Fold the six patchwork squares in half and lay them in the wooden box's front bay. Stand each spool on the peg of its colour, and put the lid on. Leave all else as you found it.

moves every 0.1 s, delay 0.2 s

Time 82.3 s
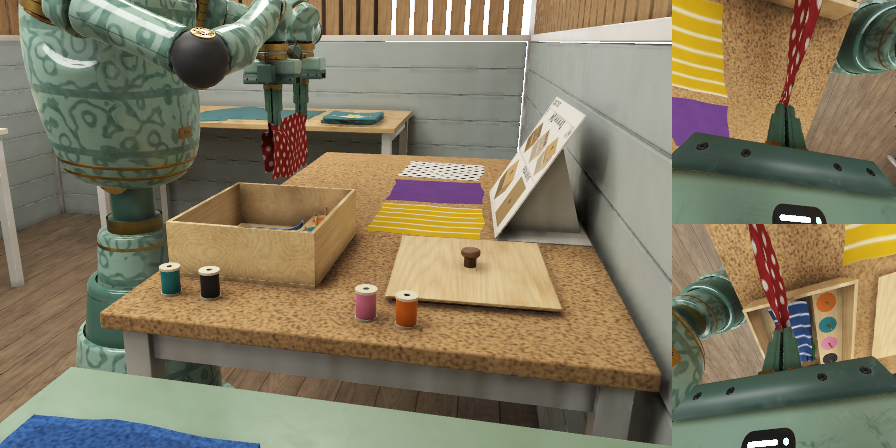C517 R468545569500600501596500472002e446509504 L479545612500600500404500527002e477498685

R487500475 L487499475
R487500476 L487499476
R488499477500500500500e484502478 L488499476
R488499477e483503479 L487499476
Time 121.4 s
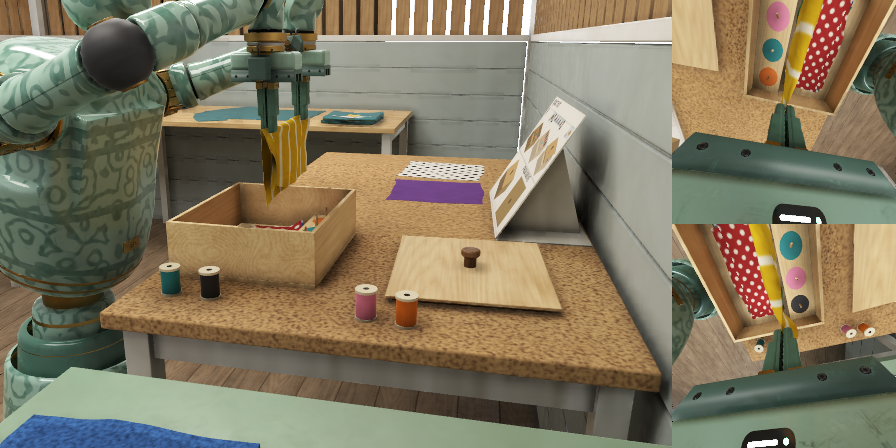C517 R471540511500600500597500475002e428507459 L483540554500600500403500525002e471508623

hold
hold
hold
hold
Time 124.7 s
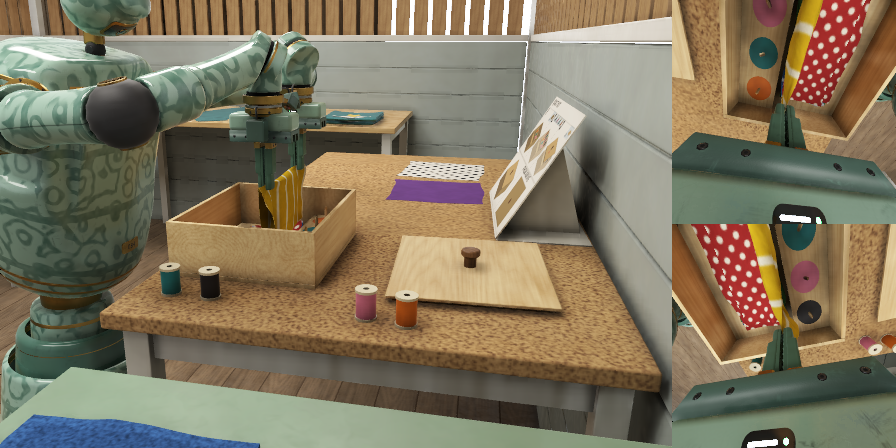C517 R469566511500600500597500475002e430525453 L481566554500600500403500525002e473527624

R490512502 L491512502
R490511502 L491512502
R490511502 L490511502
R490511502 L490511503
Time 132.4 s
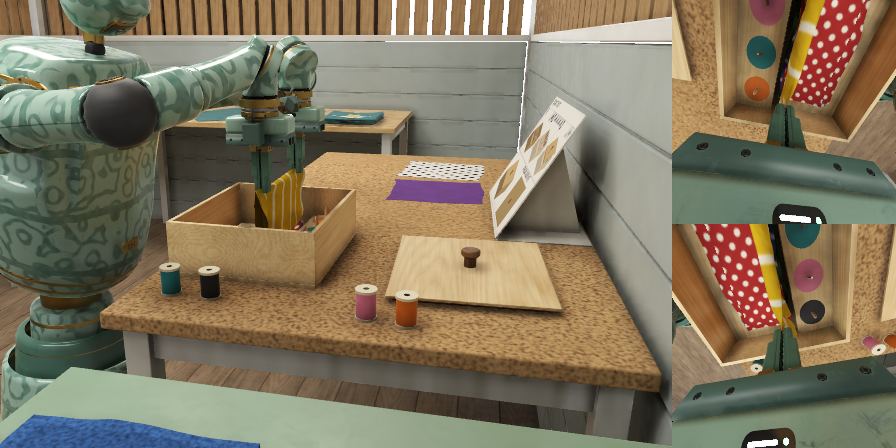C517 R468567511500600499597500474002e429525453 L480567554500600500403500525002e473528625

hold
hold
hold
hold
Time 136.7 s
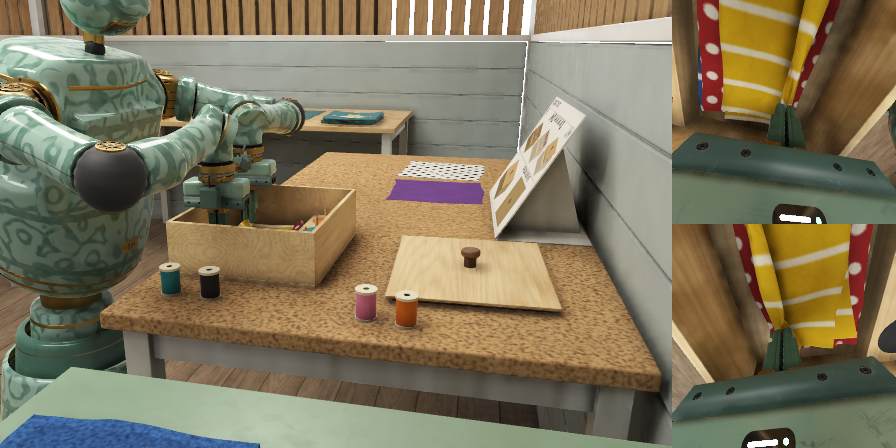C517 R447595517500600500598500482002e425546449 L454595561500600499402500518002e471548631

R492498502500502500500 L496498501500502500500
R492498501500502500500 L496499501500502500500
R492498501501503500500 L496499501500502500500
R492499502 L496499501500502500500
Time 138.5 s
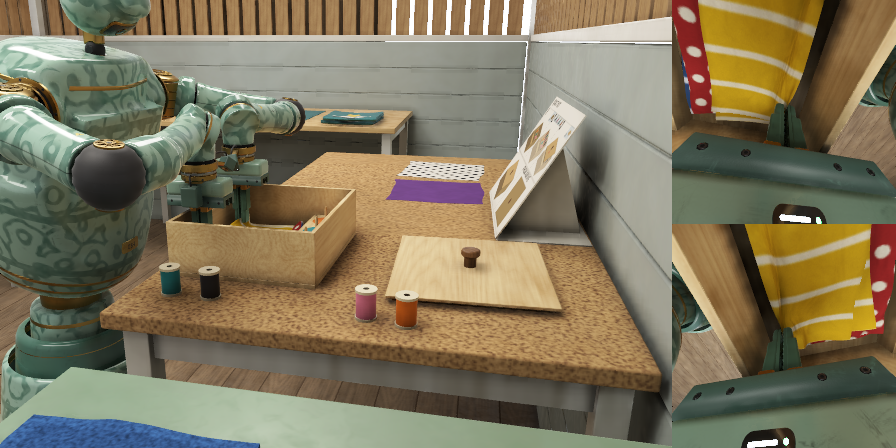C517 R439595519500600500597500474010e425545448 L450595562500600500403500525012e471547631

R500496500 L500496500
R500495500 L499495500
R500493500 L499493500
R500491500500500500506 L501491500500500500506
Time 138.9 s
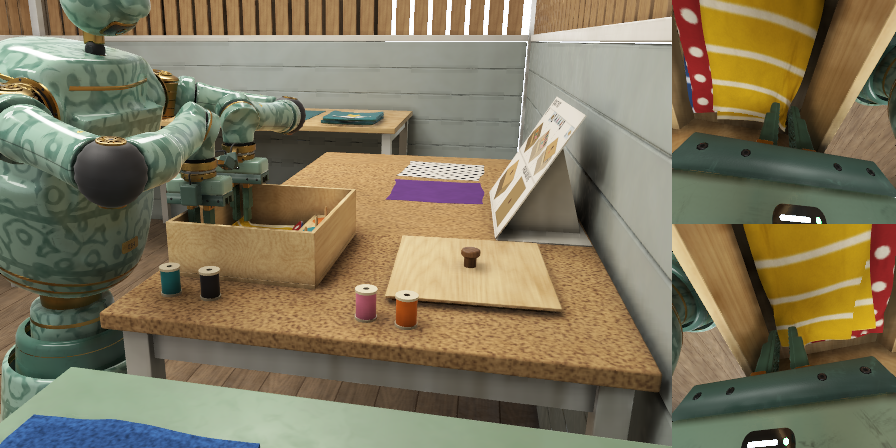C517 R439594519500600500597500474014e425544449 L450594562500600500403500526014e471546631

R502489499 L502488499
R505488498500500500508 L504486499500500500508
R509488497 L508482498
R512490495500500500506 L512479497500500500508
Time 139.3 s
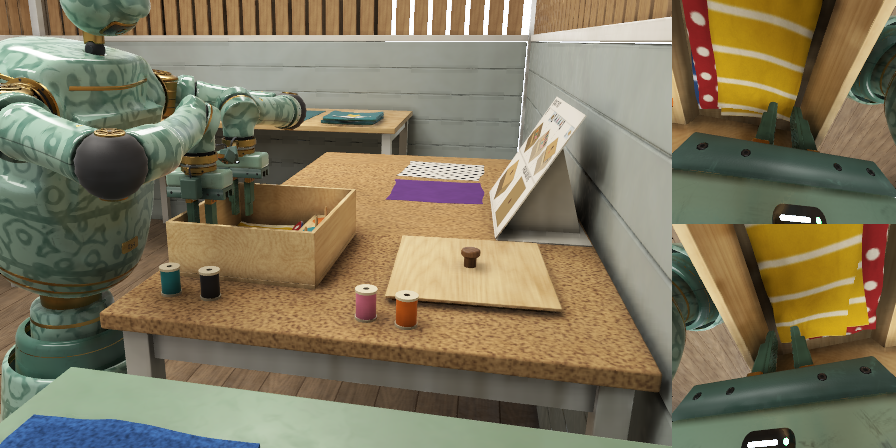C517 R439591519500600500597500474020e426541448 L451591562500600500403500526020e472543631

R517492494 L517475496e502484498
R521493492500500500506 L522473495500500500508e501484496
R525496491 L526473494e501483495
R527498490 L527475493500500499506e501484494
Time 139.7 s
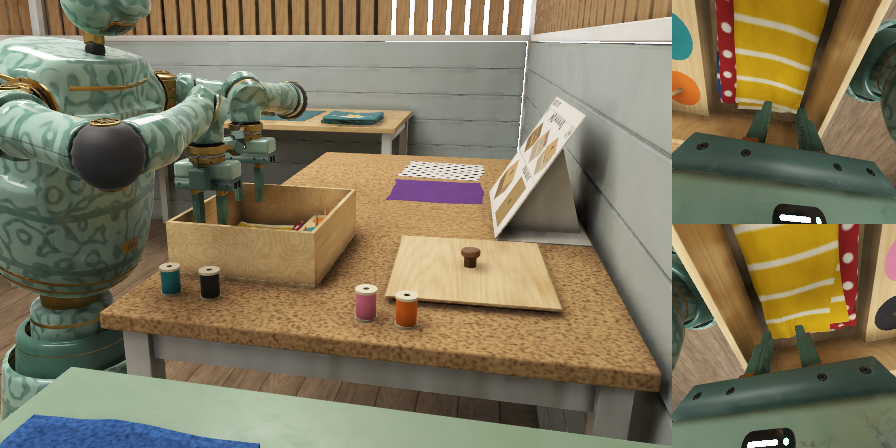C517 R444587517500600500597500474032e426538448 L456582560500600500403500526034e472537630

R525501491 L526482493e501490494
R523501492 L523487494e501494494
R516502495 L516493497
R509502497500500499503 L509496498
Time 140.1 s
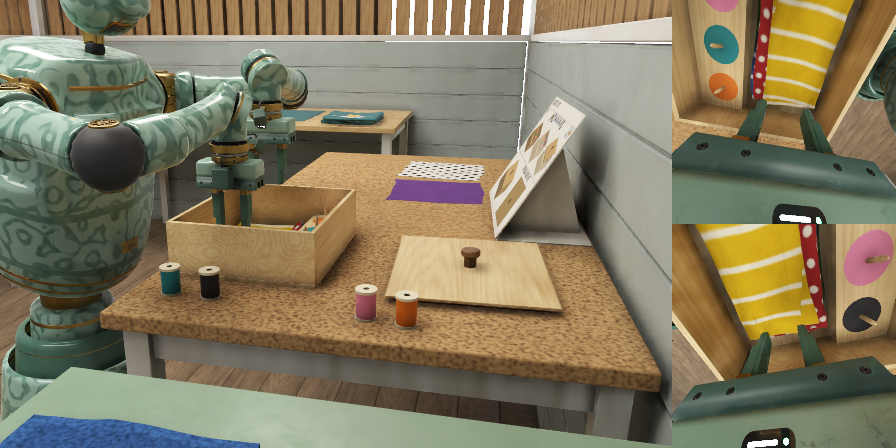C517 R455586513499600500597501474038e425539448 L467572557500600500403500526048e473531628

R504501499 L504498499
L501499500500500500503
hold
hold
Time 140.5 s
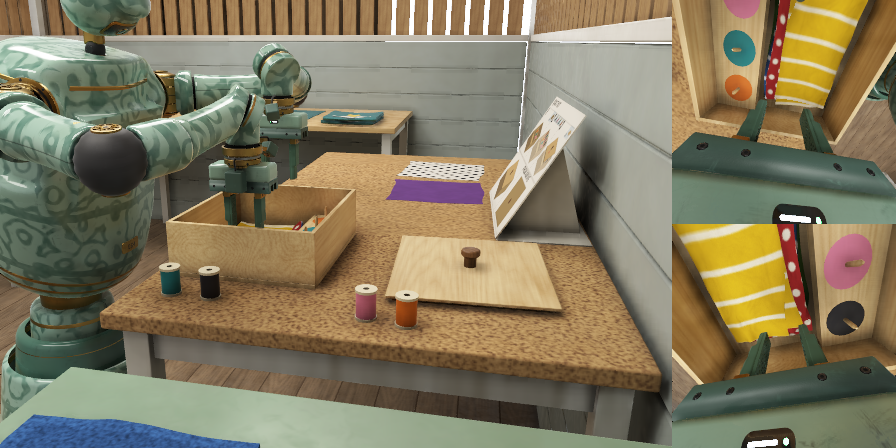C517 R460587511500600500597500474041e426540448 L472570556500600500403500526048e473530627

L499499500
hold
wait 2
R499502500
R499506500
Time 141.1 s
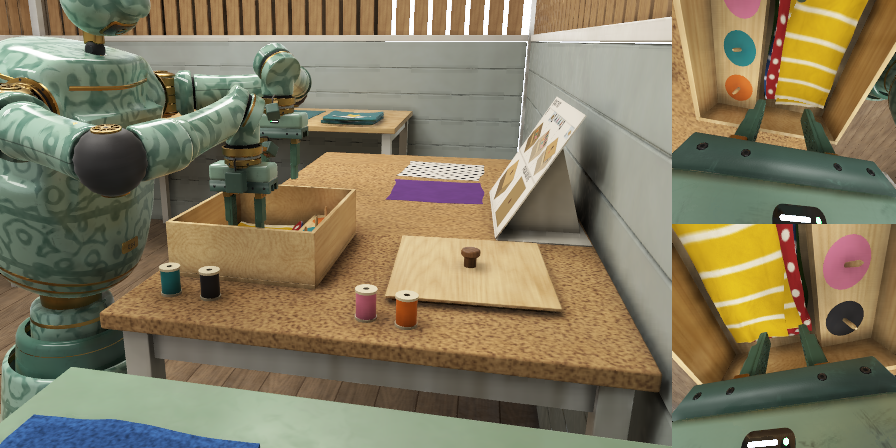C517 R460587511500600500597500474041e426540448 L472570556500600500403500526051e473530627

R499510500
R500513500
R500514500
R500514500e499514502
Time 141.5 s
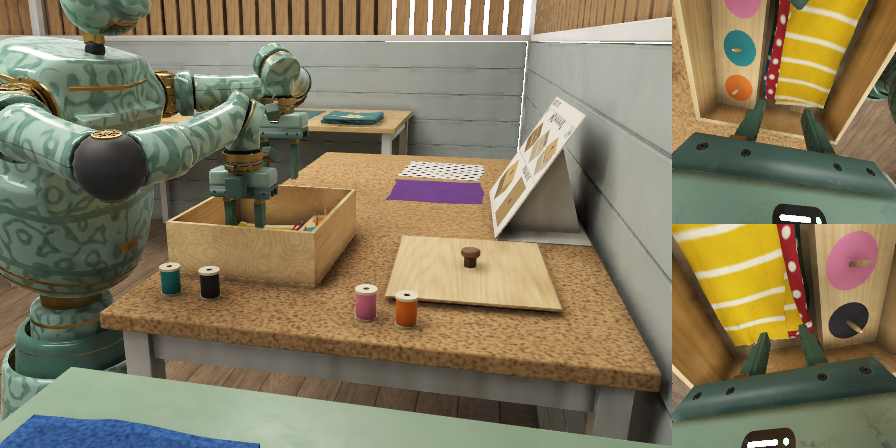C517 R460590511500600500597500474041e425542448 L472570556500600500403500526051e473530627

R500513500e499513502
R499511500500499500500e499510502
R499507500e499506501
R499504500500500500500e499504501
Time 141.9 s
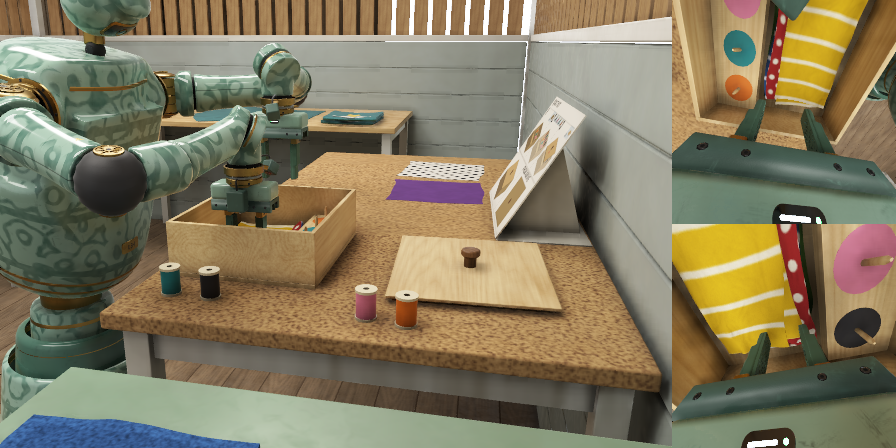C517 R460596511500600500597500475041e425547449 L472570556500600500403500526051e473530627

R500502500
hold
R499500500500500500497
R499500500500500500509
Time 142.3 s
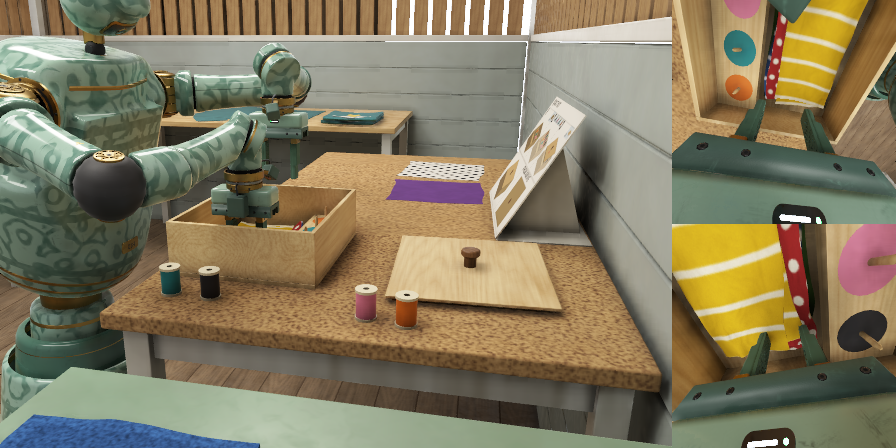C517 R460598511500600500597500475041e424549449 L472570556500600500403500526051e473530627

hold
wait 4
R500501501
hold
hold
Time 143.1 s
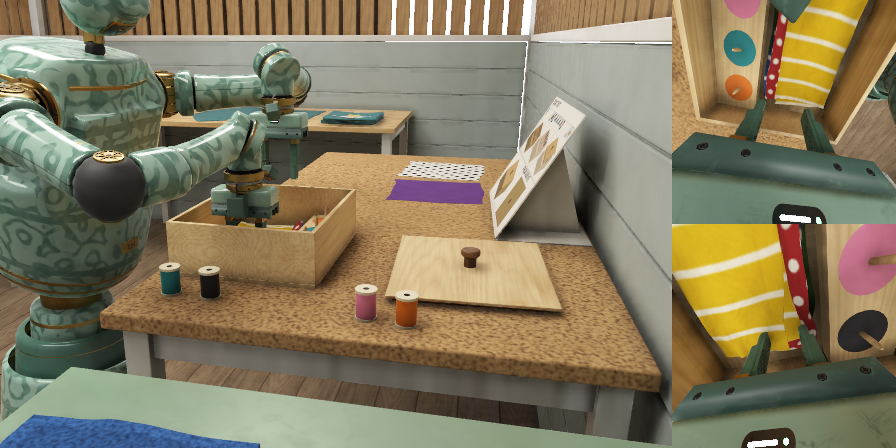C517 R460598511500600500597500475040e424549449 L472570556500600500403500526051e473530627

hold
R499500500
hold
R499501500
hold
R500501500
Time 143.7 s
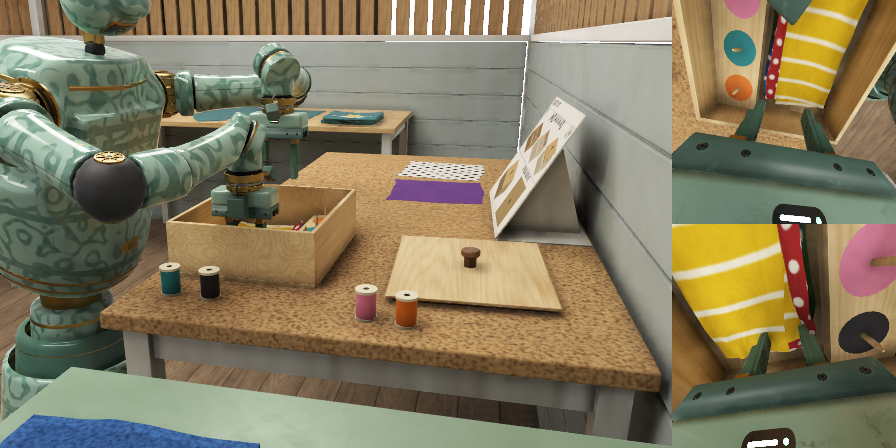C517 R460598511500600500597500475040e424550449 L472570556500600500403500526051e473530627

R500501500
hold
hold
hold
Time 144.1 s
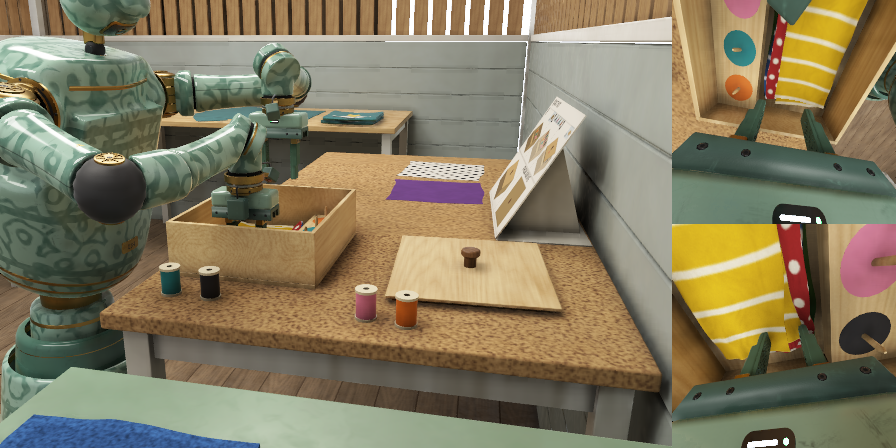C517 R460599511500600500597500475040e424550449 L472570556500600500403500526051e473530627

hold
R500501500
hold
hold
R499500500
R499501500
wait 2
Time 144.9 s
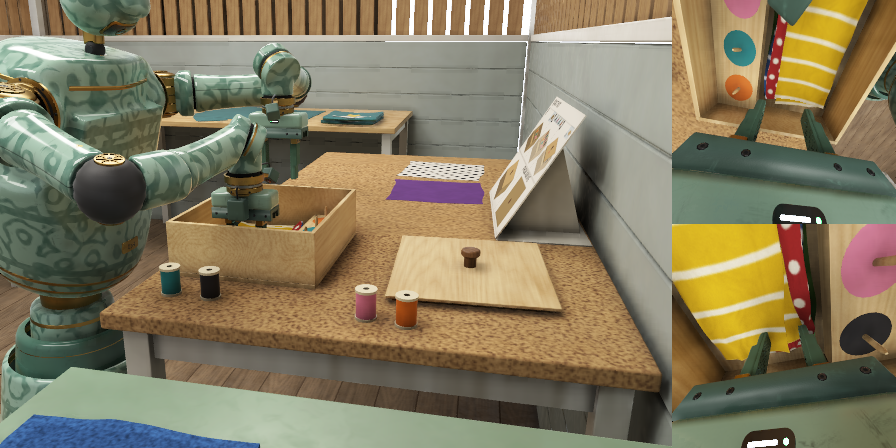C517 R460599511500600500597500475040e424550449 L472570556500600500403500526051e473530627

hold
R500501500
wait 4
R500501500500500500496
R501501500
R501501500500500500496
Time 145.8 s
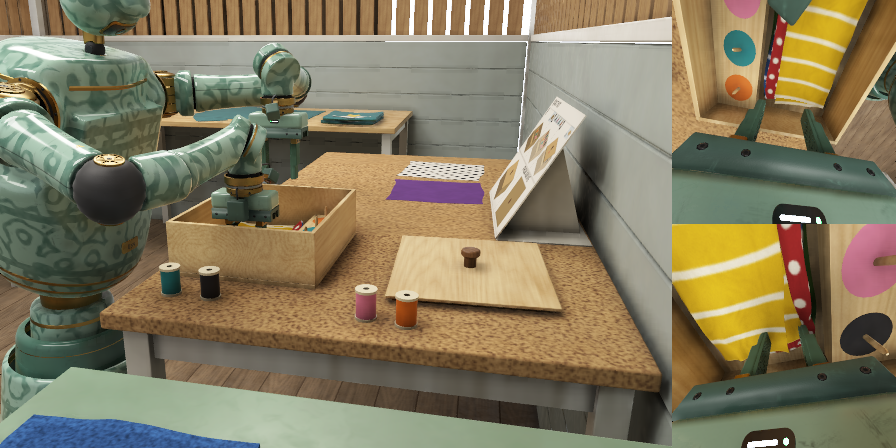C517 R460599511500600500597500475038e424550449 L472570556500600500403500526051e473530627

R502501499
R502501499500500500496
R502501499
R502501500500500500496
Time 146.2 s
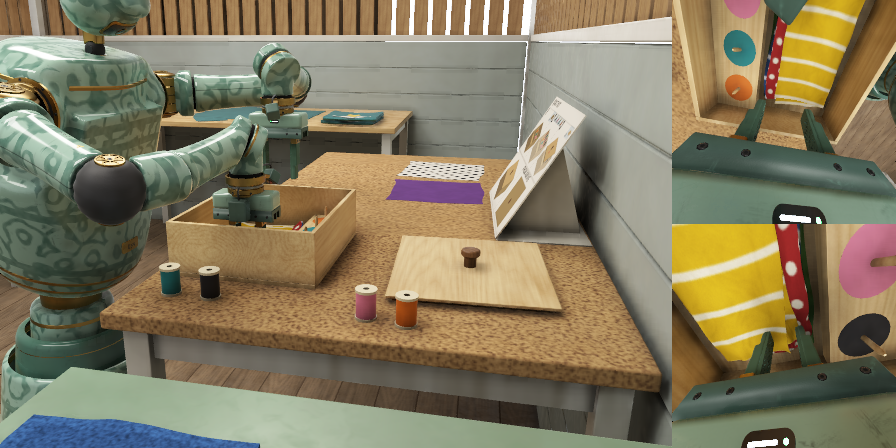C517 R461600511500600500597500475028e424550449 L472570556500600500403500526051e473530627

R502501500
R502501500
R501501499
hold
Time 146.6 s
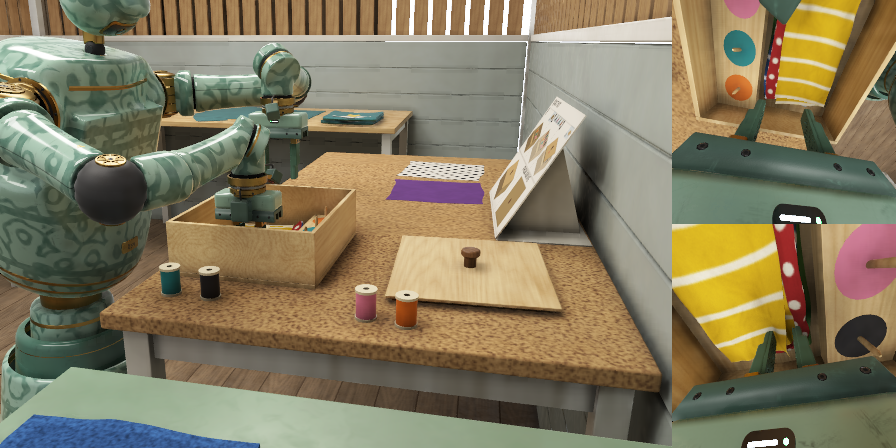C517 R462600510500600500597500475024e424551449 L472570556500600500403500526051e473530627

hold
R500501500
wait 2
R501501500500500500496
hold
R502501499500500500494
R502501499
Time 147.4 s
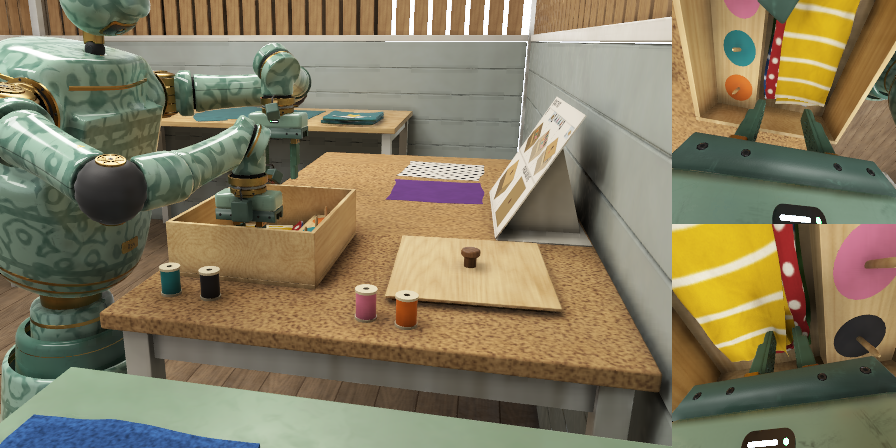C517 R462600510500600500597500475023e424551449 L472570556500600500403500526051e473530627

hold
R501500500
hold
hold
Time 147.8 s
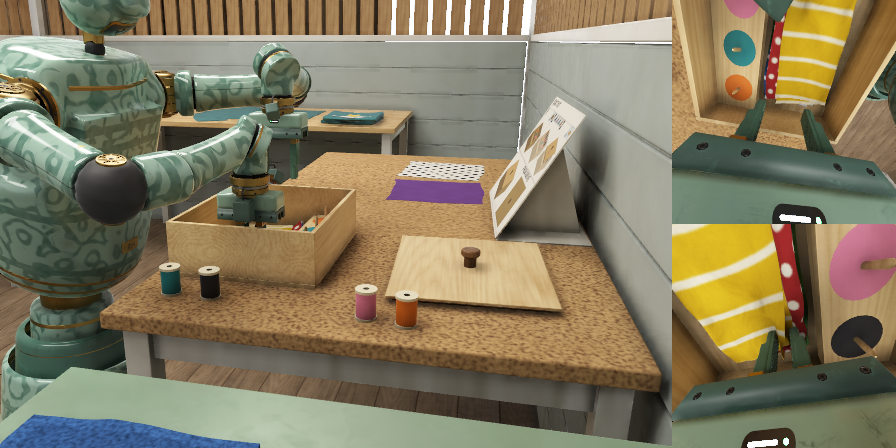C517 R463599510500600500597500475017e425551450 L472570556500600500403500526051e473530627

hold
R500499500
R500498500
R500496499
R501494499500500500503
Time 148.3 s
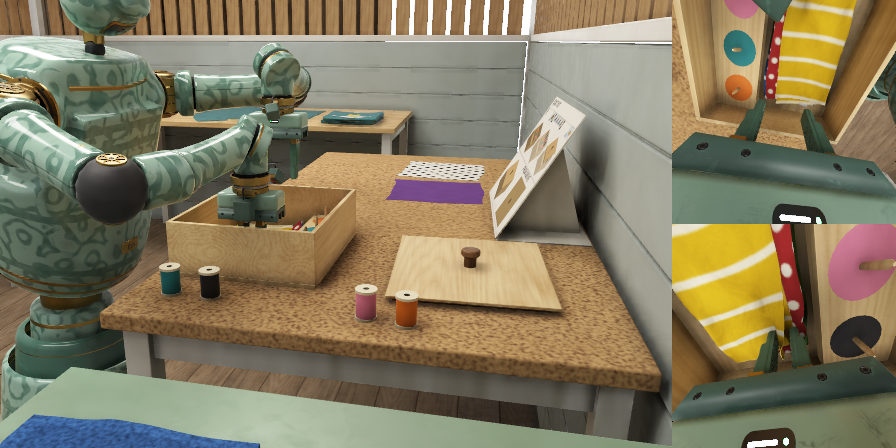C517 R463599510500600500597500475017e425550450 L472570556500600500403500526051e473530627

R501492500
R502491500500500500506
R502489500
R502487500500500500508
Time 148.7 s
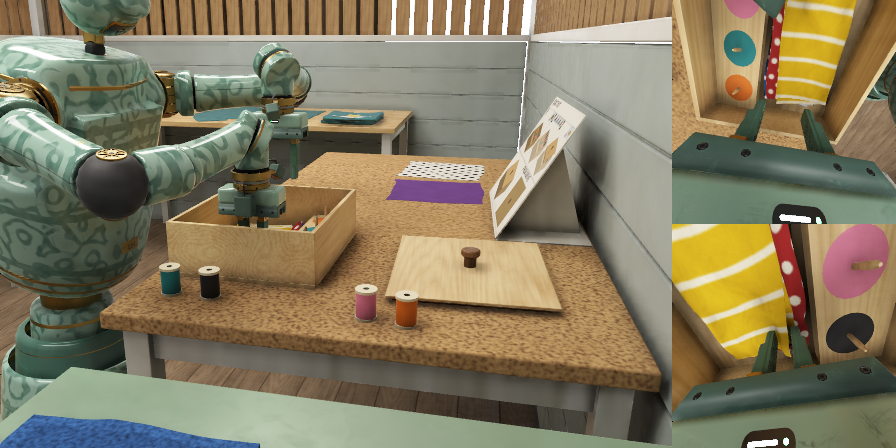C517 R463597510500600500597500475026e425549450 L472570556500600500403500526051e473530627

R500483501
R499478502500500500510
R496472504
R494467505500500500506
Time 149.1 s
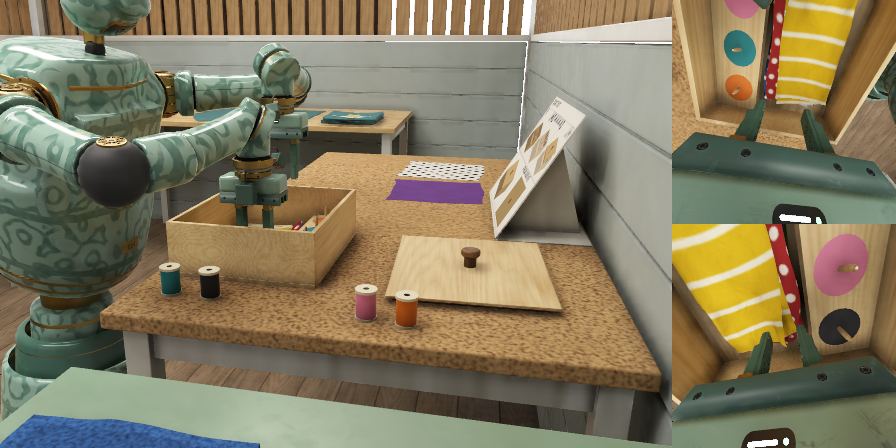C517 R464591510500600500597500475044e426545450 L472570556500600500403500526051e473530627

R493464505
R493465505
R494473504e502481503
R496482503
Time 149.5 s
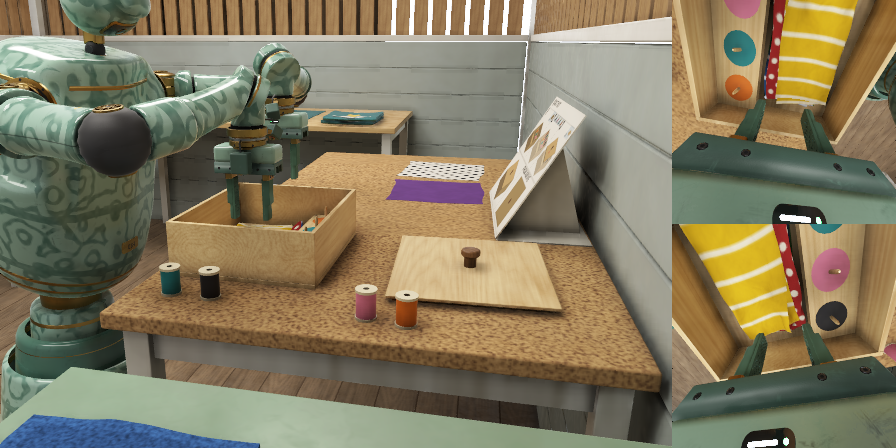C517 R462577512500600500597500475050e427534450 L472570556500600500403500526051e473530627

hold
R499497500
hold
hold
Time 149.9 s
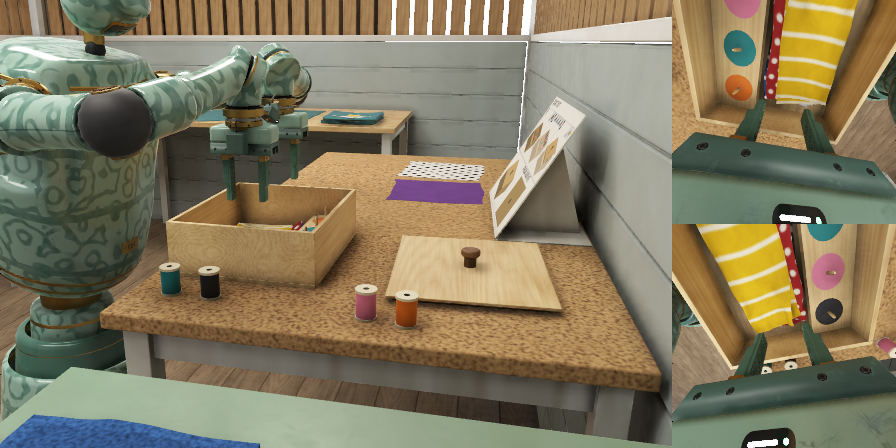C517 R461571513500600500597500475050e428528450 L472570556500600500403500526051e473530627

hold
B500503500
B501510500
B503518500
B504525500
B504532500
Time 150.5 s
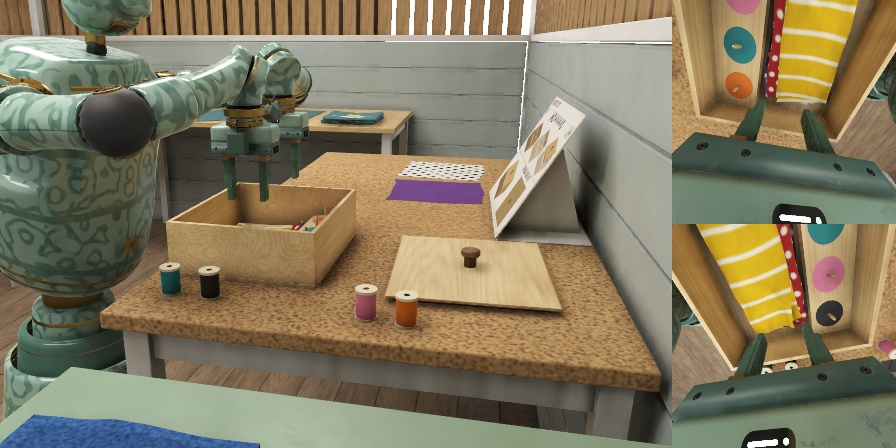C517 R461571515500600500597500475050e428528452 L472570558500600500403500526051e474530629

B505540499
B506546499
B507552499
B508557500
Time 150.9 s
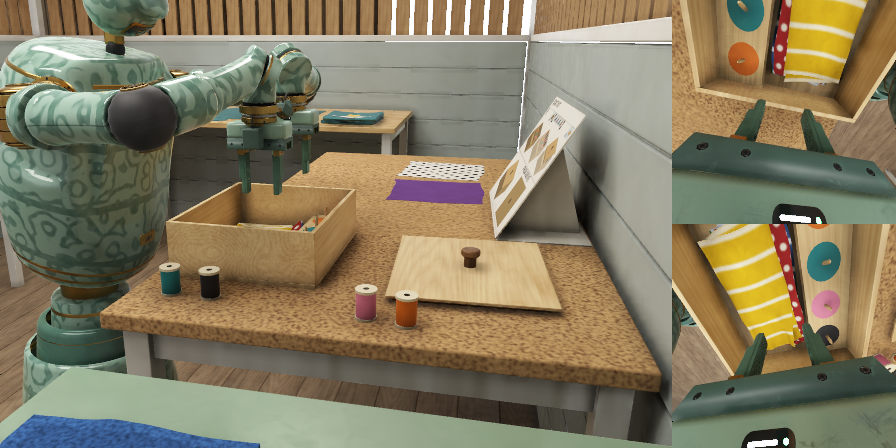C517 R467571528500600500597500475050e433528464 L478570572500600500403500526051e479530641

B509562500
B509566499
B509570499
B510572499
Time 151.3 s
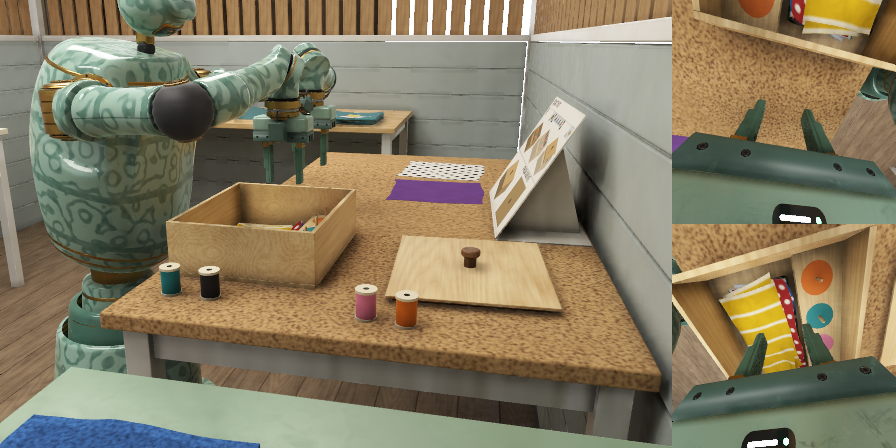C517 R476571551500600500597500475050e442528485 L487570594500600500403500526051e488530662

B510574499
B510575499
B510575500
B510574500
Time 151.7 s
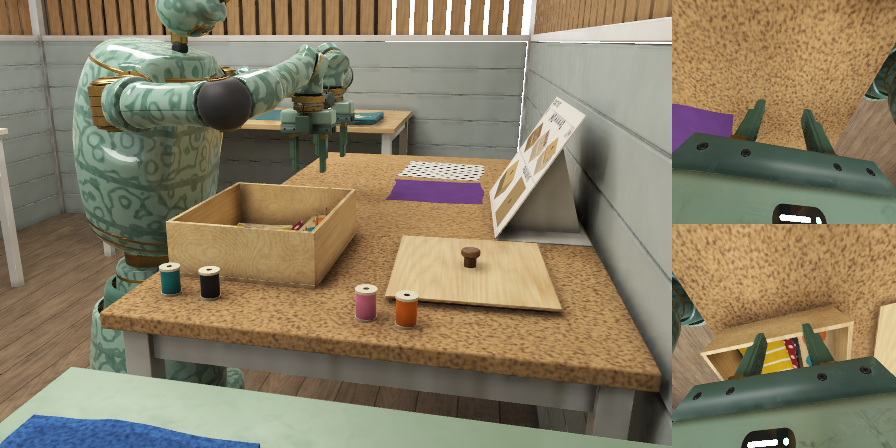C517 R488571579500600500597500474050e453528513 L499570622500600500404500526051e499530690

B510572499
B510570499
B509567499
B508563500
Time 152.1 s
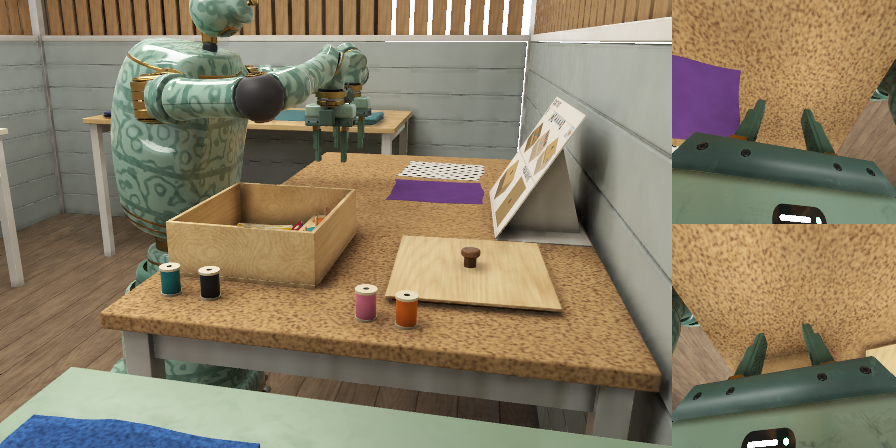C517 R499571607500600500597500474050e464528542 L511570650500600500404500527051e511530718

B508559500
B507554499
B506547499
B506541500
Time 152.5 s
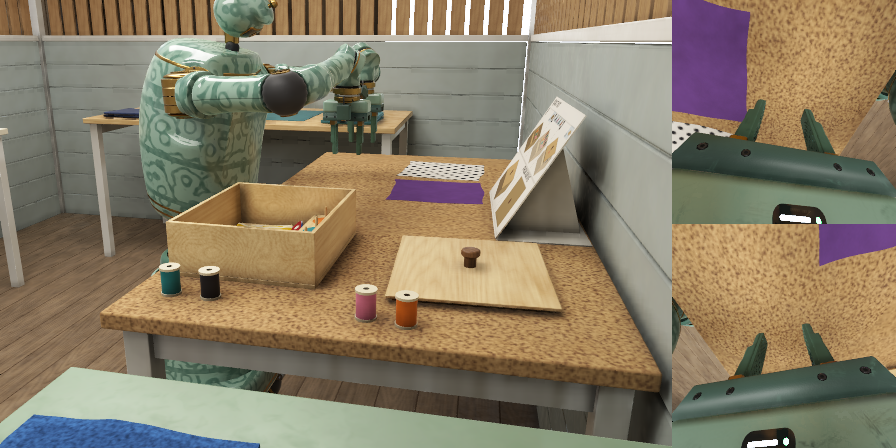C517 R509571631500600500597500474050e475528566 L521570674500600500404500527051e521530743

B505535500
B504528500
B503520500
B502512500
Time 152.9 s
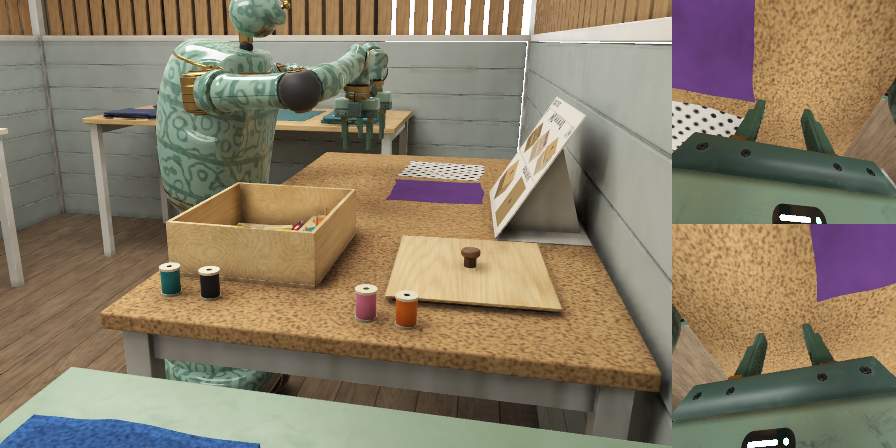C517 R516571647500600500597500474050e481528583 L527570690500600500404500527051e528530759

hold
hold
R500499499 L500499499500500500497
R507500498 L507500499
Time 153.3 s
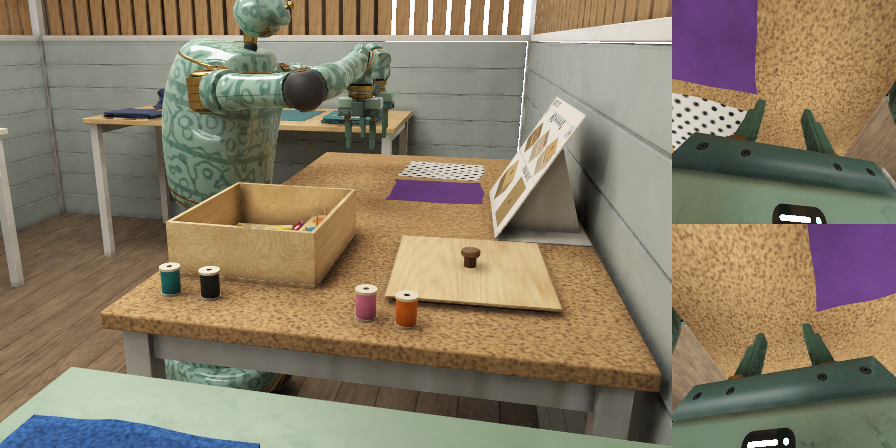C517 R517571651500600500597500474050e484528588 L529570693500600500404500527051e531530765

R517501497500499500496 L516501497500499500500
R529503494 L527503494
R538503492500499500497 L536504492500498500495
R542503491 L540504492
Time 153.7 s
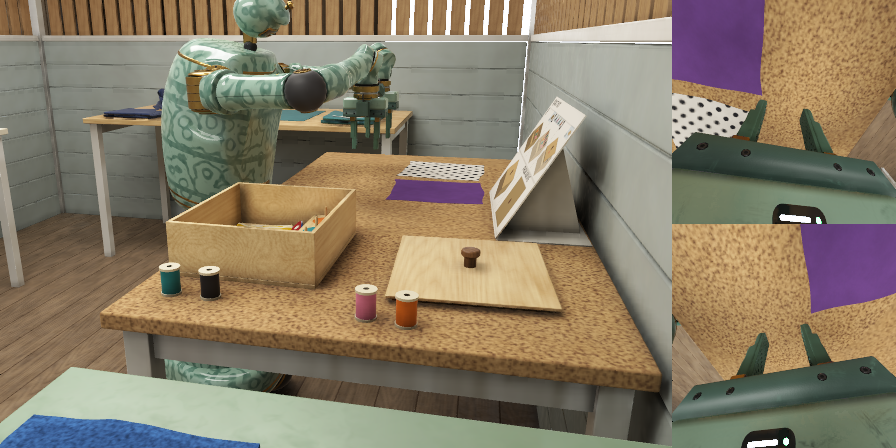C517 R522571649500600500597501475046e484529589 L533571692500600500403500526048e531531764

R543503491500498499497 L541504492500498499497
R543504491e512512521 L540504492500498499500e501511480
R542505491500498499500 L540506491499498499500
R541511492 L539512492499498499500
